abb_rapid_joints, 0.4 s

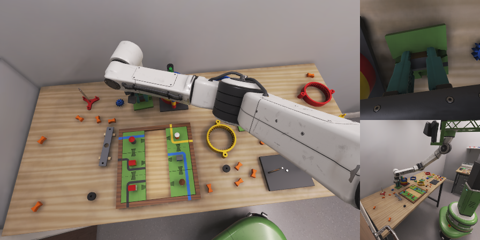R joints -163 -47 107 65 45 -85 61, 908 105 22, 0 0 -100, 31 95 0, 23. Torso joints 546. Base. Head -30 65. Camera 495 165 645, 37 -21 -91, -50 -87 0
MoveAbsJ [-162.8,-47.2,107.4,64.6,44.7,-84.7,60.7], vmax, fine, tool0;
g_MoveTo 22.9;
Set_torso [546.1];
Set_base [0.0,0.0,0.0];
Set_head [-30.0,65.0];

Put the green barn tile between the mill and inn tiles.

MoveAbsJ [-161.7,-47.5,107.5,67.4,44.8,-86.8,61.6], vmax, fine, tool0;
g_MoveTo 15.7;
Set_head [-30.1,64.9];
